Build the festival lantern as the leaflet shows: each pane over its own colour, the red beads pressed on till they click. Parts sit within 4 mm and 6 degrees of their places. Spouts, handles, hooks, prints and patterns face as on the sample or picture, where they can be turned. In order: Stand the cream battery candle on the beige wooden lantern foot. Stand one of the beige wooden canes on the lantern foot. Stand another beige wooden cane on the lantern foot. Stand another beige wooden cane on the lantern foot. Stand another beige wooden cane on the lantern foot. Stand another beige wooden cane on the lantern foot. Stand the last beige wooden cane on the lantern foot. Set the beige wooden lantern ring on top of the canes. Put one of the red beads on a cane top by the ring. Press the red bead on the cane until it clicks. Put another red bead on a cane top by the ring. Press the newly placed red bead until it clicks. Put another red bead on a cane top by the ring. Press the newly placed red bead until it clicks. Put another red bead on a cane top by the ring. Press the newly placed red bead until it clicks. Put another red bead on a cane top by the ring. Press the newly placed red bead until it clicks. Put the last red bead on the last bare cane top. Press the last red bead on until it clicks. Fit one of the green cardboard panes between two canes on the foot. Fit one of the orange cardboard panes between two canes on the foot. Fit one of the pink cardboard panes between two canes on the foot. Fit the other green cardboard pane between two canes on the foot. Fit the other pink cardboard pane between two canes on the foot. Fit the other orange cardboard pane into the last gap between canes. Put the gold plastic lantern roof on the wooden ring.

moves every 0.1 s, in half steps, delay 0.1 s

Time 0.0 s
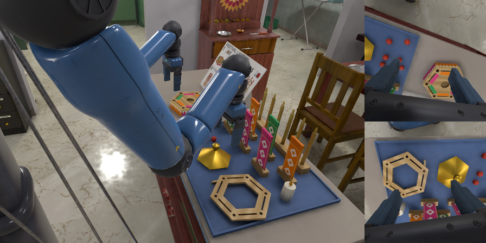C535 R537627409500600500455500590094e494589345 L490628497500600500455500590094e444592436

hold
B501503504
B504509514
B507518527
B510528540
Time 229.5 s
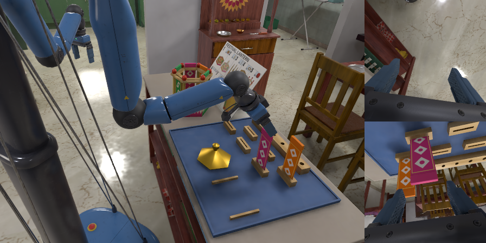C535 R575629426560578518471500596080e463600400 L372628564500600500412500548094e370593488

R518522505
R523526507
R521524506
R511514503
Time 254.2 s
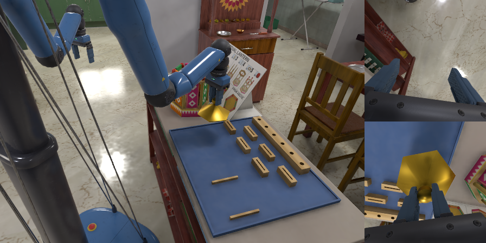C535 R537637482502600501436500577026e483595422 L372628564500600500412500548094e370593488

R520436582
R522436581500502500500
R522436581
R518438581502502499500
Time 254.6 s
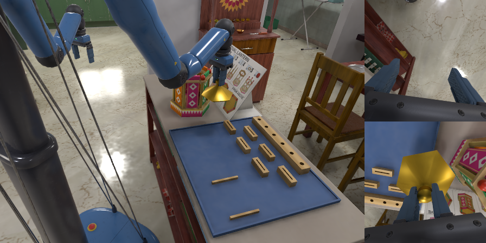C535 R542623501502600501438501578026e492587437 L372628564500600500412500548094e370593488

R510440583
R494444586502502499500
R475452586500504500500
R453466582500504500500
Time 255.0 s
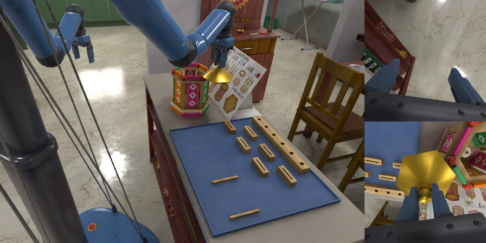C535 R542610519502600501439500579026e499574452 L373628564500600500412500548094e370593488

R437478577501504502500
R423490569501504502500
R417496562501504502500
R419502555500504500500
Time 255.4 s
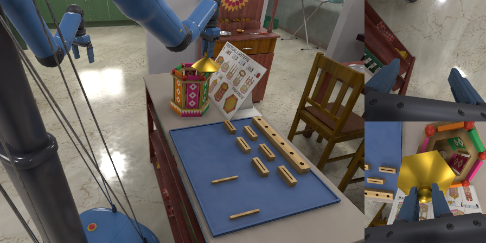C535 R528607536501600500441500581026e495565464 L372628564500600500412500548094e370593488

R427510549500504500500
R452528532
R476544516501502502500
R492542507
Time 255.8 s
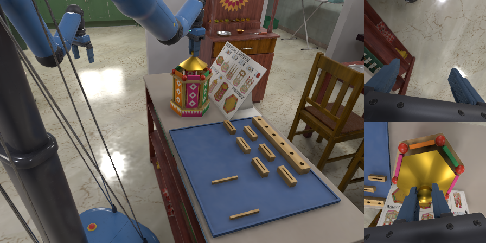C535 R514611545501600500443500582026e488561470 L372628564500600500412500548094e370593488

R500532500
R501518497
hold
hold
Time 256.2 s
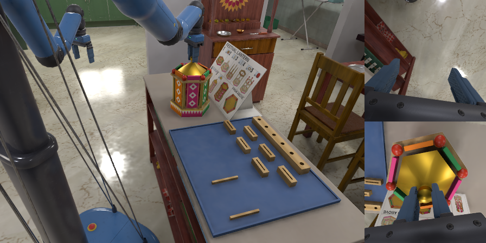C535 R514617546500600500444500583026e487562470 L373628564500600500412500548094e370593488

hold
hold
R500502500
R500506500
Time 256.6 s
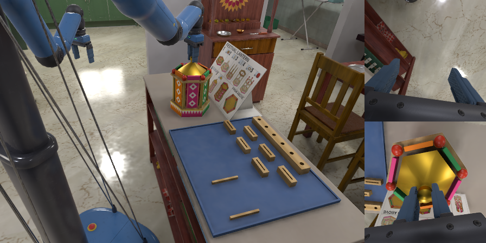C535 R514617546500600500444500583026e487562470 L372628564500600500412500548094e370593488

R500508500
R500508500
R500510500
R499512498
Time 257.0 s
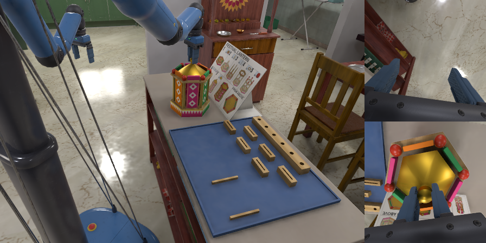C535 R514619546500600500444500583026e487562470 L372628564500600500412500548094e370593488

R499508498
hold
hold
hold
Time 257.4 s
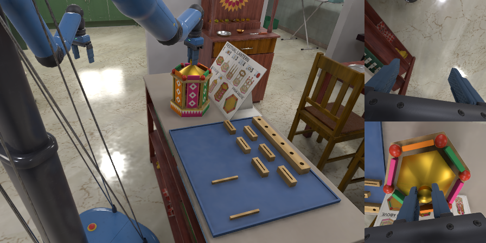C535 R514621545500600500444500583026e487562470 L372628564500600500412500548094e370593488

R500502500500500500518
hold
hold
hold
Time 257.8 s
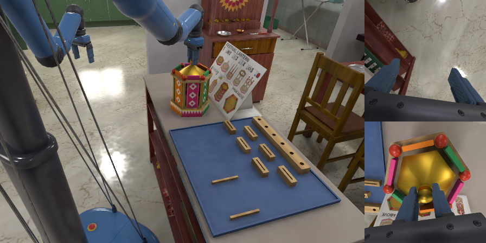C535 R514621545500600500444500583036e487562470 L372628564500600500412500548094e370593488

hold
hold
R500492500
R499480498
R499460498
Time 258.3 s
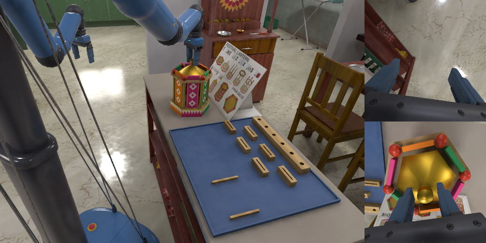C535 R514621546500600500444500583044e487562470 L372628564500600500412500548094e370593488

R500438500
R500422500
R500416500
R499428498
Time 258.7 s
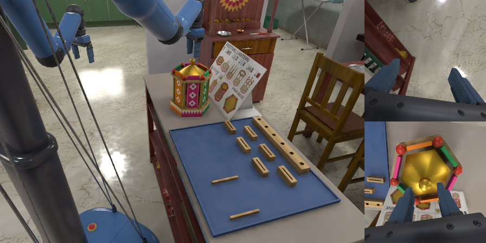C535 R514608546500600501444500583044e488561470 L372628564500600500412500548094e370593488

R499452498
R500476500
R500490500
hold
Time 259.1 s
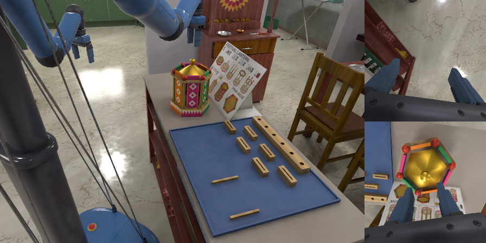C535 R514597545500600501444500583044e488558472 L372628564500600500412500548094e370593488

hold
R500500500
hold
hold
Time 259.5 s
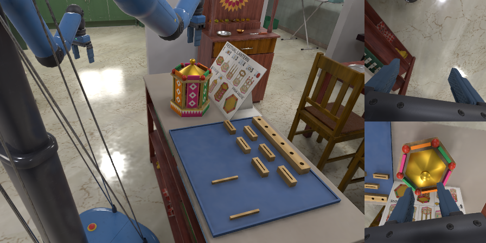C535 R514597545500600500444500583044e488558472 L372628564500600500412500548094e370593488

hold
hold
hold
hold
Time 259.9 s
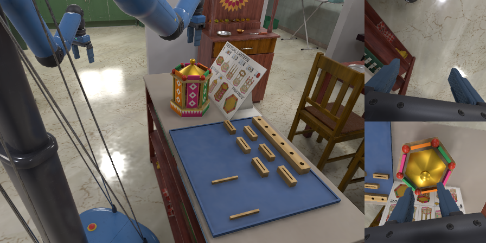C535 R514597546500600500444500583044e488558472 L372628564500600500412500548094e370593488

done
